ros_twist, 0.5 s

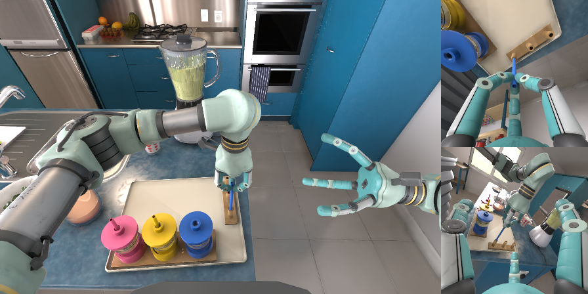R 393 -211 292, 21 98 1, 98 -21 0, 142, tips 0 -82 146, 71 41 147, -71 41 146. L 454 -33 178, 0 0 -100, 100 -1 0, 4, tips 0 10 146, 9 -5 147, -9 -5 147. Base. Head 0 43. Camera 109 -3 644, 73 0 -68, 0 -100 0

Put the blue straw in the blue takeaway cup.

right_twist: {linear: {x: 0.000, y: 0.000, z: 0.000}, angular: {x: 0.00, y: 0.00, z: 0.00}}
right_gripper: {position: 0.142}
right_thumb: {thumb_x: 0.000, thumb_y: 0.000, thumb_z: 0.000}
right_index: {index_x: 0.000, index_y: 0.000, index_z: 0.000}
right_middle: {middle_x: 0.000, middle_y: 0.000, middle_z: 0.000}
left_twist: {linear: {x: -0.002, y: 0.002, z: 0.198}, angular: {x: 0.00, y: 0.00, z: 0.00}}
left_gripper: {position: 0.000}
left_thumb: {thumb_x: 0.000, thumb_y: 0.000, thumb_z: 0.000}
left_index: {index_x: 0.000, index_y: 0.000, index_z: 0.000}
left_middle: {middle_x: 0.000, middle_y: 0.000, middle_z: 0.000}
cmd_vel: {linear: {x: 0.000, y: 0.000}, angular: {z: 0.000}}
head: {pan: 0.00, tilt: 0.00}
